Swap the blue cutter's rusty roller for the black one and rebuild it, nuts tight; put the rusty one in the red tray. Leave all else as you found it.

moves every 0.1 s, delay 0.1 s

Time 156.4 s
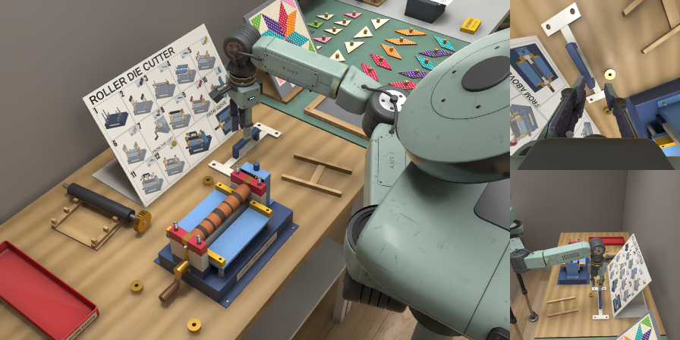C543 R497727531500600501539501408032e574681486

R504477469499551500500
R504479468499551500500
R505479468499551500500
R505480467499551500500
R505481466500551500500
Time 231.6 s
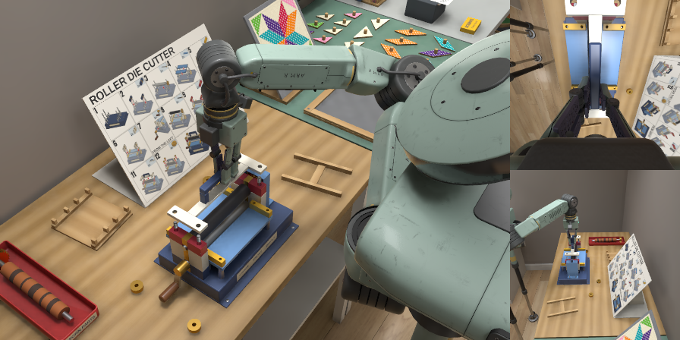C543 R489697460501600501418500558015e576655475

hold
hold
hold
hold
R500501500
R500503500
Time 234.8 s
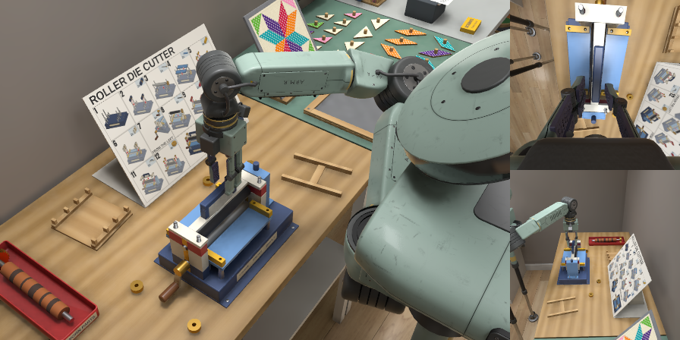C543 R489698457500600500413500549033e575656476

R485488449500452500500e459506509
R484499443500448500500e452509509
R484510444500448499500e449513508
R485521447499448499500e446519506
R486531452499449500500e448526505
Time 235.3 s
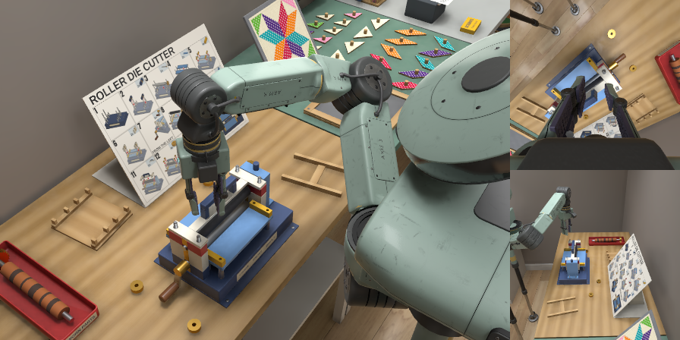C543 R482694430500600501407501464033e552660480

R488540458499449500500e451532504
R490546466499450500500e465524501
R493552474499450500500e475524501
R495556481499449501500e477537503
R496557488499450501500e481547505
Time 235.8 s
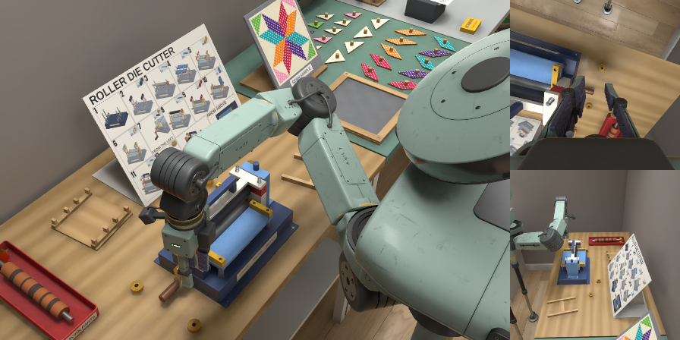C543 R477717409501600501477501403033e529673480

R498553493499455500500e487545504
R500537497500469500500
R500524499500481501500
R500510500
R500502501500499500500
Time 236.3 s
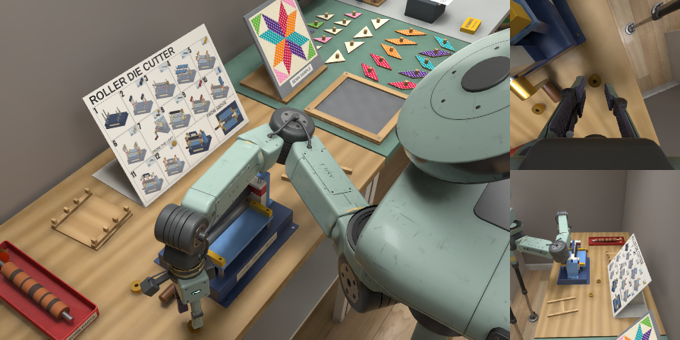C543 R475741405500600500546500411033e522692481

hold
R500500500
R500501500500500500508
R500506500
R500511501
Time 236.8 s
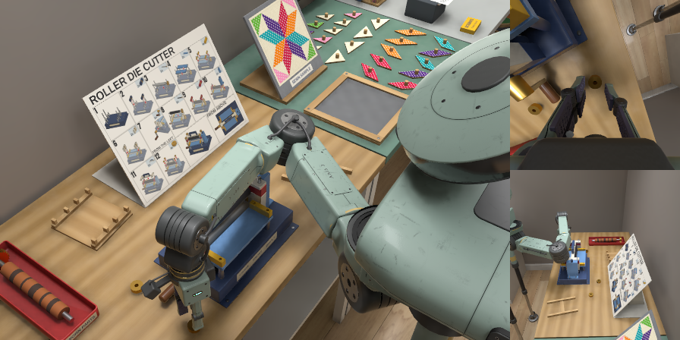C543 R475742405500600500547500412033e522693481

R500514501
R500515500
R500513500
R500510500
hold
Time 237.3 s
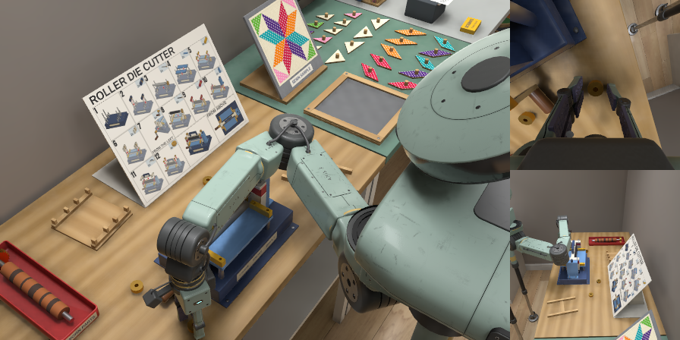C543 R475749405500600500547500412041e523696482

hold
R500500500
hold
R500500500500500500481
hold
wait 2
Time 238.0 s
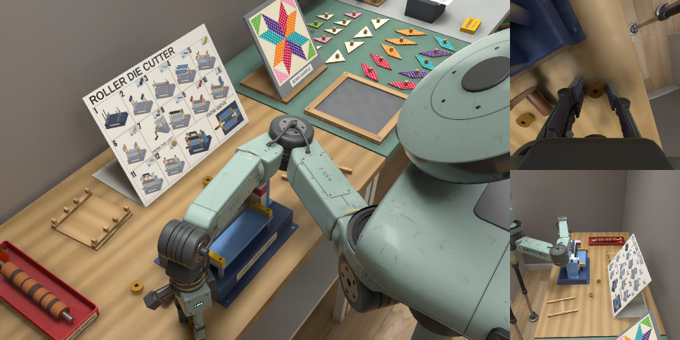C543 R475750405500600500547500412037e523697482

hold
hold
R500498500500499500500
R500490500500495500500
R500480501500486500500
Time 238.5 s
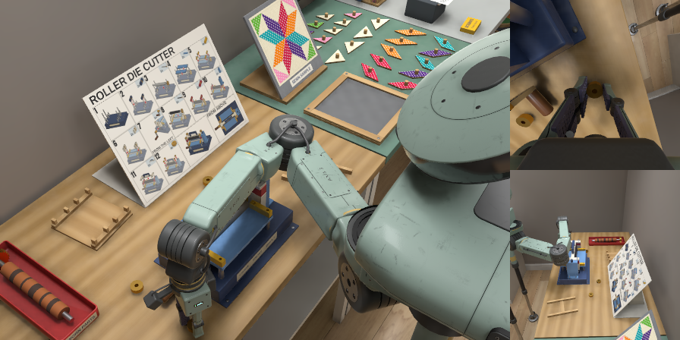C543 R475750405500600500547500412026e523697482

R500472502500468500500e501485499
R501467502500454500500e503478499
R501464504500448500500e507471499
R501464506500446499500e510470500
R501465508500445499500e511473499
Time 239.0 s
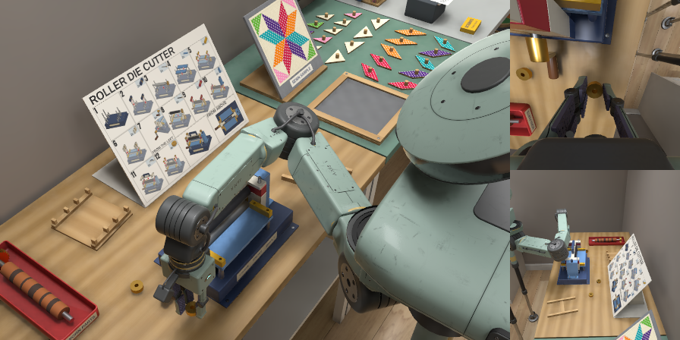C543 R476734407499600500590500457026e525687481

R501466511500445500500e513477499
R501467513500446500500e515477499
R502468515500446500500e513486500
R502469517500446500500e514488500
R502472520501447499500e516486500
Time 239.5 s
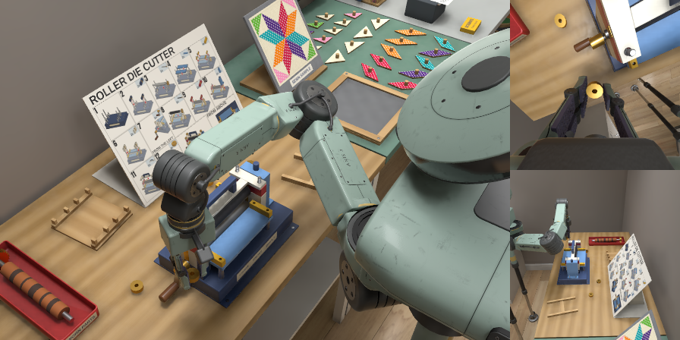C543 R476715413500600499582501557026e532675481

R503474523501447500500e514493501
R503479525501448500500e516495502
R503488527500449500500e524488500
R503496526500453500500e521496502
R502507516501468500500e508511505
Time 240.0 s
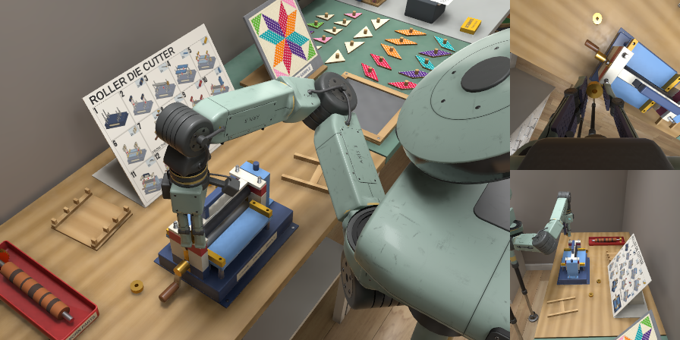C543 R477703426500600500497500600026e542670482

R500514506501481500500e500515505
R500510500501492500500
hold
hold
hold
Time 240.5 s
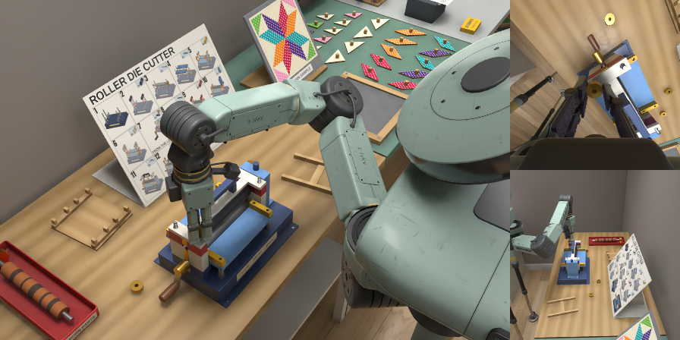C543 R478706430500600501465499594026e544674484

hold
R500501501
R500502501
R500504500
R500505500
R500505500
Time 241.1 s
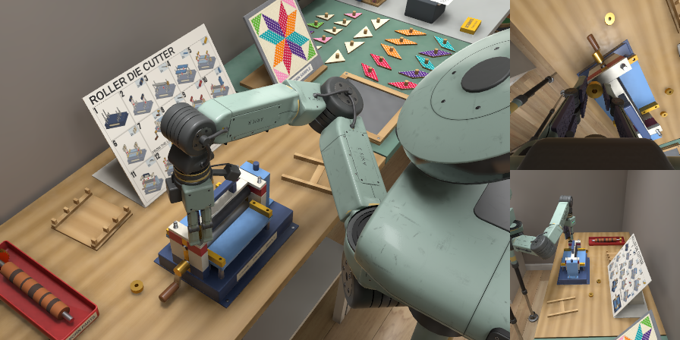C543 R478708430500600500465500594026e544675484

R500504500
R500504500
R500504500
hold
R500500500
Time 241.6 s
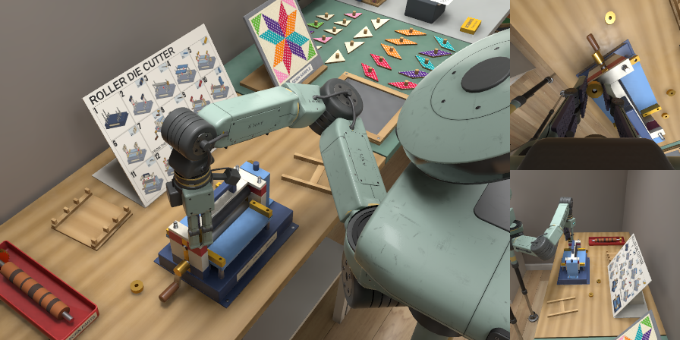C543 R478710430500600501465499594026e544676485

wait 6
R500500500499503500500
R500500500499524500500
R500500500500547500500
R500500499500557500500e516468490
R500500499500559500500
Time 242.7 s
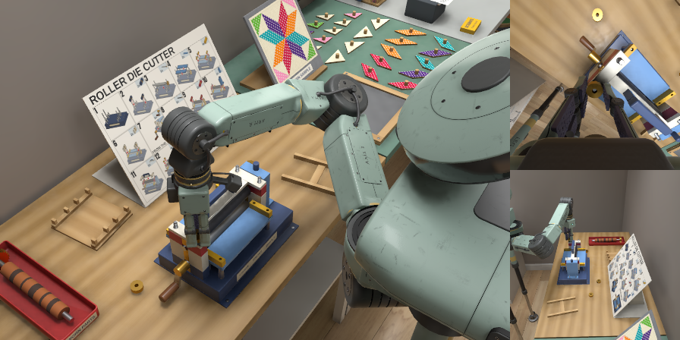C543 R478710430500600500501500600026e547671484

R500500500500559500500e510480492
R500500500500559500500e502495498
R500500500500559500500e501497499
R500500500500559500500e501497499
R499500500500559500500e500500500
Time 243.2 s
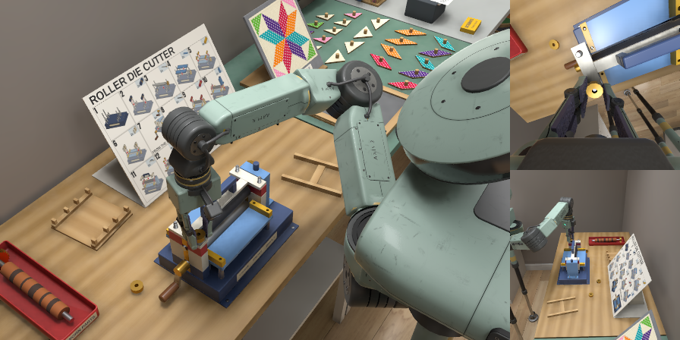C543 R478710430500600500590500543026e552662480

R499500500500558500500e498503501
R499500500500559500500e500499500
R499500500500559500500e501499500
R499500500500560500500e499502501
R499500500500560500500e499502501
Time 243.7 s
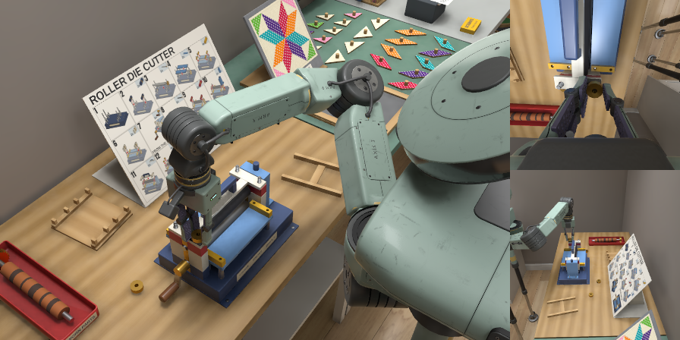C543 R478710430500600500578500438026e552662480

R500500500501559500500e502497499
R500500501501558500500e502497499
R500500501500558500500e500502501
R500500501500560500500e499502501
R500500501501560500500e499502501
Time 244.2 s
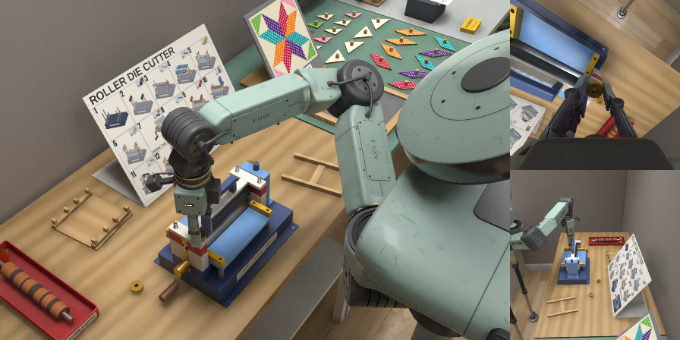C543 R478710430500600500478500402026e552662480

R500500501501559500500e501498499
R500500501500559500500e500499499
R500500500500558500500e498503501
R501500500500559500500e499502501
R501500500500554500500e501497499
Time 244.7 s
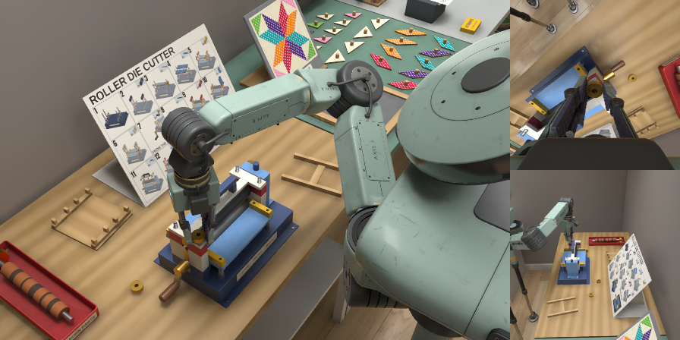C543 R478710430500600500402500479026e552663481

R501500500500534500500
R501500500500512500500
hold
hold
R501500500500500499510
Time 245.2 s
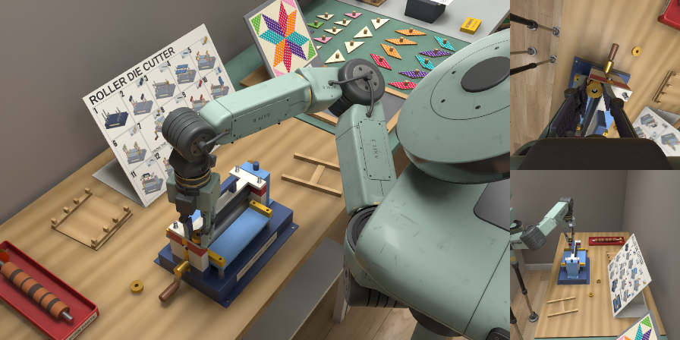C543 R478710430500600500405500531026e552661480

R501500500500500499507
hold
R500500500
R499500500500486500500
R500500500500462500500e490522509
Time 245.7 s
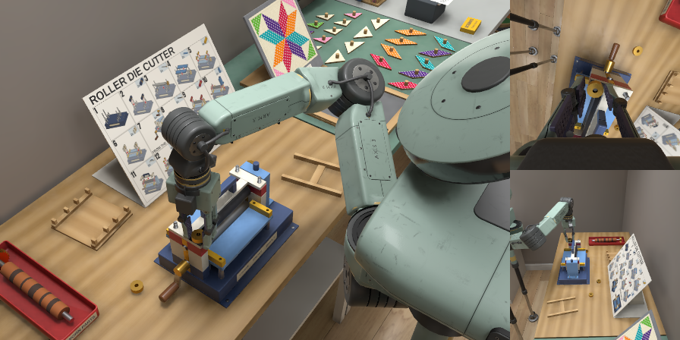C543 R478710430500600500404500529033e552661480

R500500500500446500500
R500501500500442500500e490521507
R499500500500441500500e493511503
R500500500500440500500e497505501
R500500500500440500500e501499500
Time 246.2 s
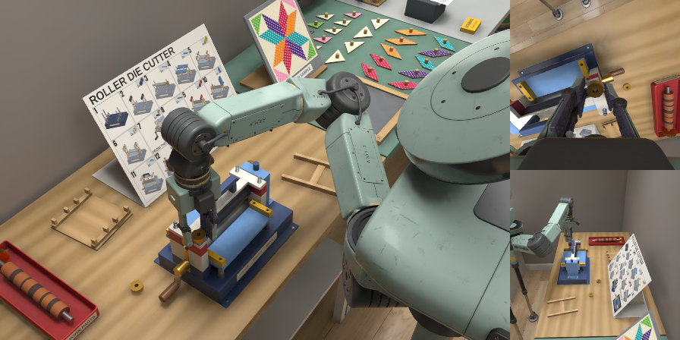C543 R478710430500600500426500433033e547671484

R500500500500441500500e501499500
R500500499500440500500e499502501
R500500500500441500500e500501500
R500500500500442500500e501499500
R500500500500442500500e500502501
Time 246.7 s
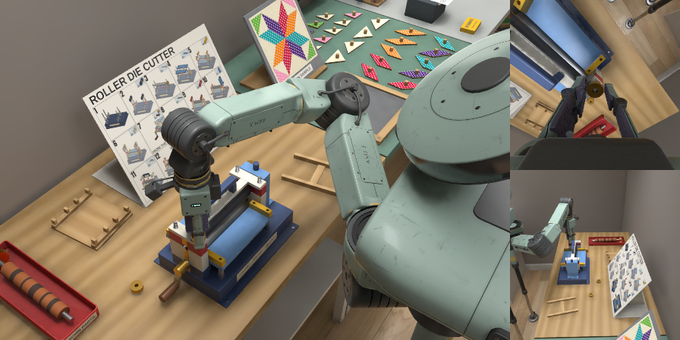C543 R478710430500600500528500404033e547672484

R500500500500441500500e499501500
R500500500500440500500e499499499
R500500500500441500500e502496499
R500500500500442500500e500500500
R500500500500441500500e500500500
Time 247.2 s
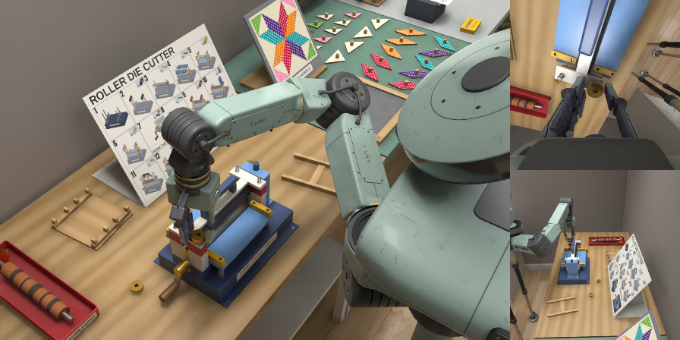C543 R478710430500600500599500483033e547671484

R500500500500441500500e501498499
R500500500500441500500e499501500
R500500500500441500500e497502500
R500500500500441500500e500498499
R501500500500440500500e501500500
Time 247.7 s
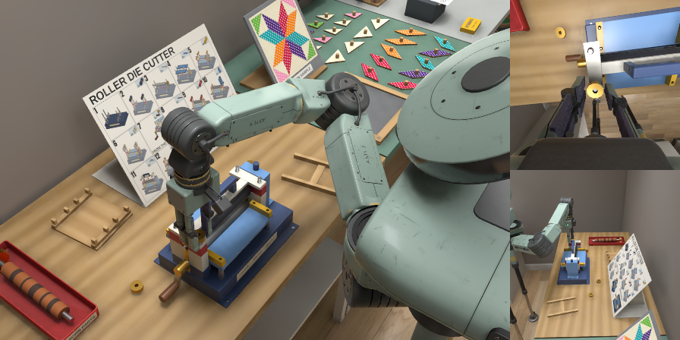C543 R478710430500600500558500582033e547672484

R500500500500441500500e498503501
R500500500500441500500
R500500500501455500500
R499501500501478500500
R500500500
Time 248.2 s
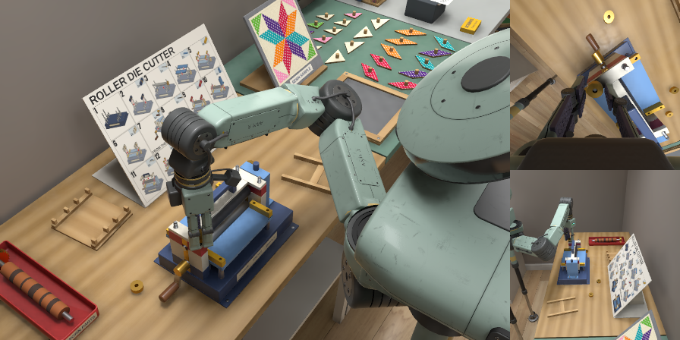C543 R478710430500600500466500594033e544677485

R500500500500500500500
hold
R500500500500500500489
hold
hold
hold
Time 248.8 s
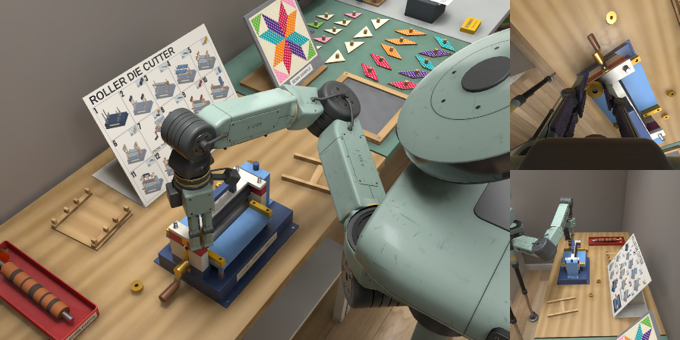C543 R478710430500600500464500593029e543678485

hold
hold
R500500500500514500500e506490498
R500500500500538500500
R500500500500554500500
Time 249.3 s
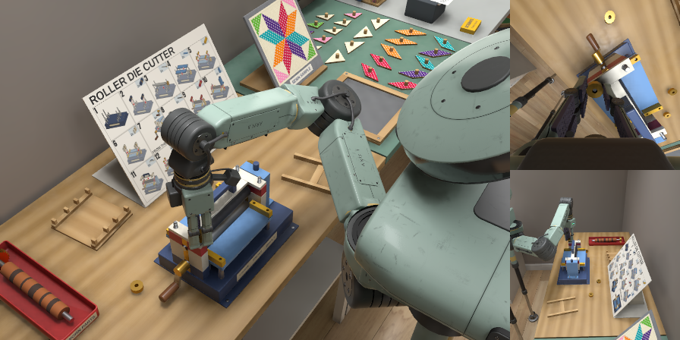C543 R478710430500600500472500596026e544676485

R500500500500557500500e517468490
R500500500500558500500e515471490
R500500500500558501500e508485494
R500500500500558501500e502497498
R499500500500559500500e501498499
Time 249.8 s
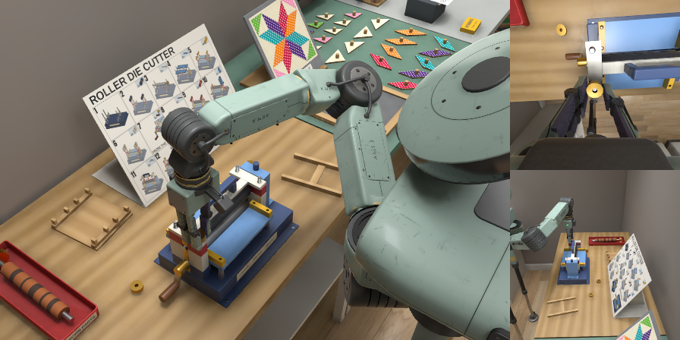C543 R478710430500600500571500570025e552662481

R499500500500558500500e500499499
R500500501500559500500e500500500
R500500501500559500500e499502501
R500500501501560500500e498504502
R500500501501559500500e500500500
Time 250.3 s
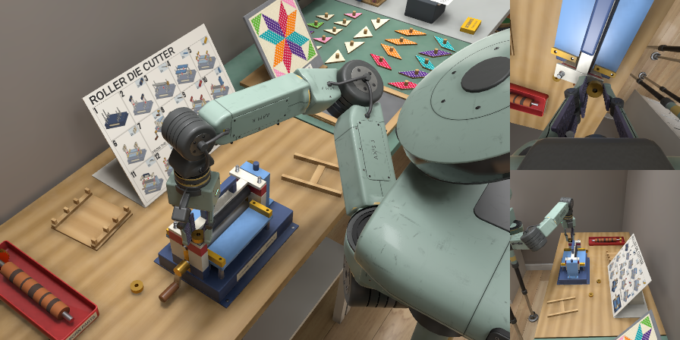C543 R478710430500600499594500466025e552662481

R500500501500559500500e502496498
R500500501500560500500e501498499
R500500501500560500500e499503501
R501500500500559500500e500500500
R501500500500558500500e500498499
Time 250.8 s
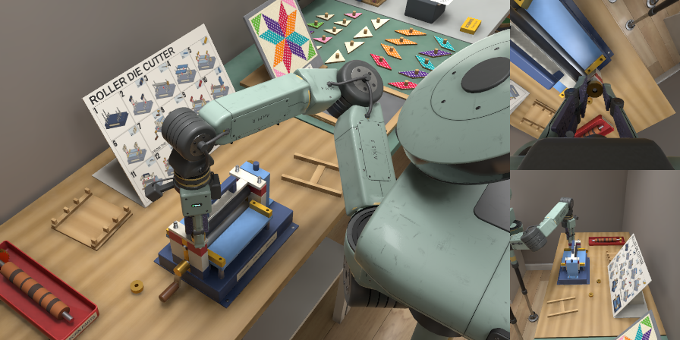C543 R478710430500600500510500400025e552662481

R501500500500559500500e499501500
R501500500500558500500e498502500
R501500500500559499500e500497499
R501500500500559500500e500497498
R501500500500558500500e499502500
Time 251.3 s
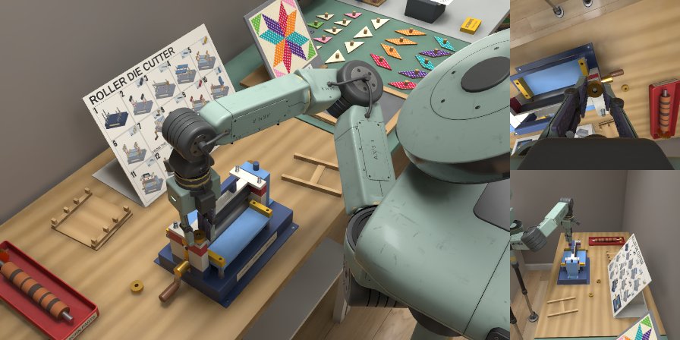C543 R478710430500600500415500448025e552662480

R500500500500559500500e498503501
R500500499500545500500e499501501
R500500499500523500500
hold
hold
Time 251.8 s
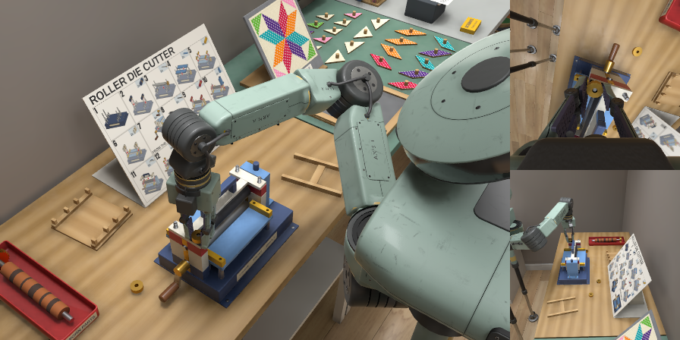C543 R478710430500600501405500530025e552662481

R500500500499500500510
R500500500499500500507
hold
hold
R500500500500496500500
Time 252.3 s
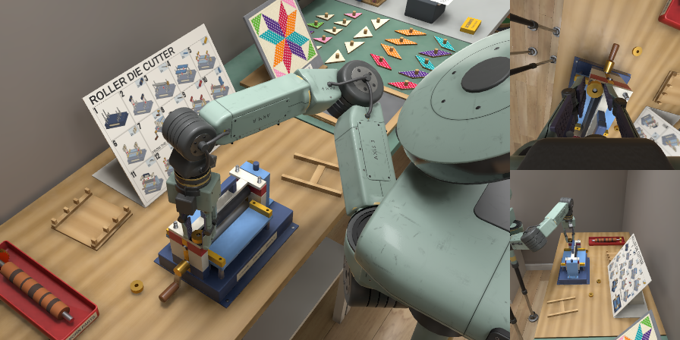C543 R478710430500600500405500531033e552662481

R500500500501475500500
R500500500501453500500
R500501500500443500500
R500501500500441499500e490519506
R500500500500440499500e497504501
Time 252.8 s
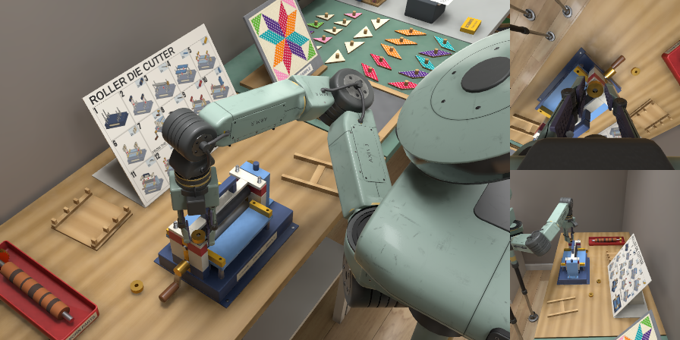C543 R478710430499600500404499473033e548670484

R500499499500441500500e502495499
R500500500500441500500e501499500
R500501500500442500500e500501500
R500500500500441500500e501499500
R500499500500441500500e500500500
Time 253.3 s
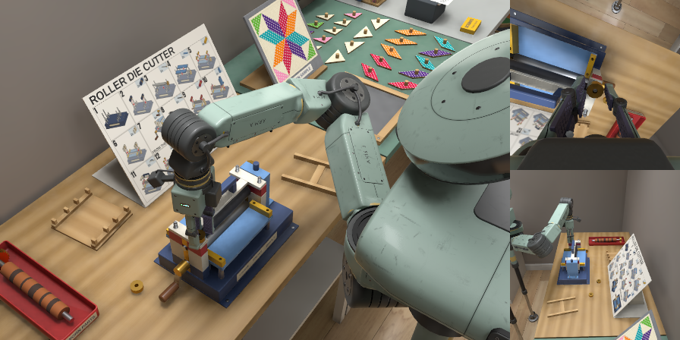C543 R478711430500600500483500401032e547672484

R500500500500441500500e499503501
R500501500500441500500e501500500
R500500500500441500500e501499500
R500500500500440500500e499501500
R500500500500442500500e500500500
